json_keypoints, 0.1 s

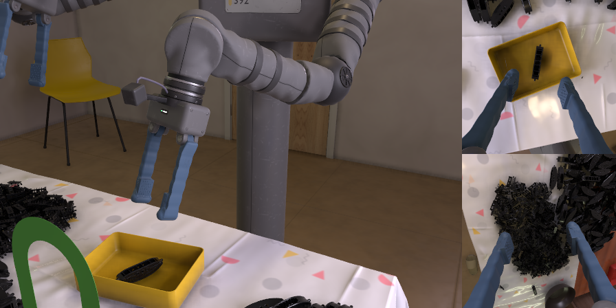R 483 -402 291, 32 -11 -94, 93 -17 34, 80. L 613 -117 124, 27 -23 -94, -64 -77 0, 60. Camera 1203 93 436, -92 -14 -35, -15 99 0
{"right": {"points": [444.3, -387.9, 403.9, 436.3, -393.3, 274.2, 529.4, -409.9, 308.0]}, "left": {"points": [580.9, -90.0, 236.7, 587.4, -147.5, 124.3, 638.6, -86.6, 124.3]}}

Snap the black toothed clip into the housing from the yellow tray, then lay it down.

{"right": {"points": [444.3, -387.9, 403.8, 436.3, -393.5, 274.1, 529.4, -410.1, 308.0]}, "left": {"points": [575.0, -86.4, 245.1, 580.6, -143.7, 132.6, 631.8, -82.9, 132.2]}}
